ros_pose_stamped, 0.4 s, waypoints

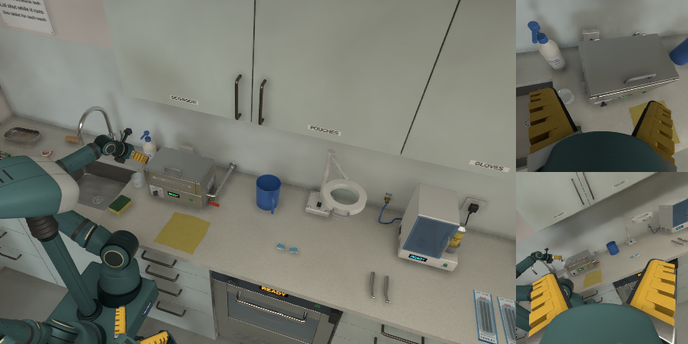R 382 -117 505, 8 99 -7, 97 -9 -24, 87. L -130 638 306, 24 66 -71, 94 -34 0, 87. Camera 758 -466 1446, -20 70 -68, 95 31 4
right_pose: {position: {x: 0.3820, y: -0.1168, z: 0.5053}, orientation: {x: -0.593, y: -0.427, z: -0.440, w: 0.521}}
right_gripper: {position: 0.0870}
left_pose: {position: {x: -0.1299, y: 0.6380, z: 0.3056}, orientation: {x: -0.758, y: -0.529, z: -0.314, w: 0.218}}
left_gripper: {position: 0.0872}

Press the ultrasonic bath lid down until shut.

finished: true
